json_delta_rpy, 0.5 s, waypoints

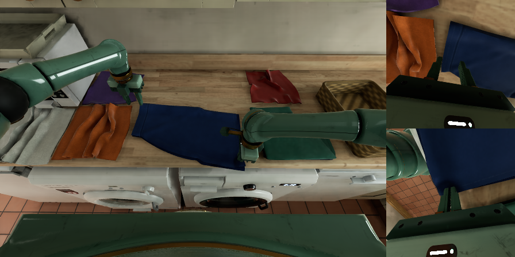R 349 -181 951, 0 0 -100, 99 -12 0, 4. L 557 243 1032, 0 -1 -100, -7 -100 1, 40. Base. Head 0 56. Camera 96 0 1520, 56 0 -83, 0 -100 0

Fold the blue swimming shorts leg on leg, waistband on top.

{"right": {"position": {"x": -8.9, "y": -0.4, "z": -22.0}, "grip": 0.06}, "base": {"forward": 0.2, "left": 0.0, "turn_left": 0.0}}
